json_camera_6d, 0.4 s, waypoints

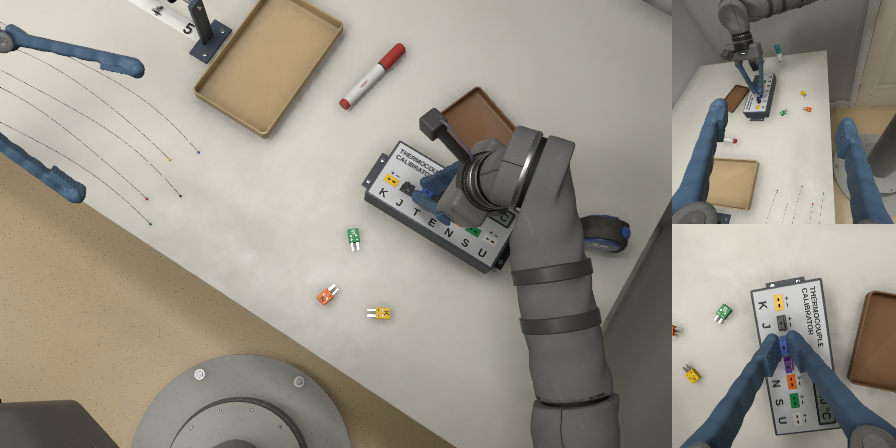R 126 -42 919, -29 4 96, 55 -82 20, 6. L -232 -93 671, 83 38 41, -48 86 16, 124. Camera 963, 0 -24 -97
{"right": {"position": [0.126, -0.042, 0.919], "rotation": [-0.787, -0.578, -0.216, 0.545, -0.815, 0.196], "gripper": 0.006}, "left": {"position": [-0.232, -0.093, 0.671], "rotation": [0.294, 0.332, -0.896, -0.476, 0.864, 0.164], "gripper": 0.124}}

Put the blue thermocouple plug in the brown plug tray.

{"right": {"position": [0.126, -0.048, 0.895], "rotation": [-0.787, -0.578, -0.214, 0.545, -0.815, 0.198], "gripper": 0.000}, "left": {"position": [-0.232, -0.093, 0.671], "rotation": [0.294, 0.332, -0.896, -0.476, 0.864, 0.164], "gripper": 0.124}}
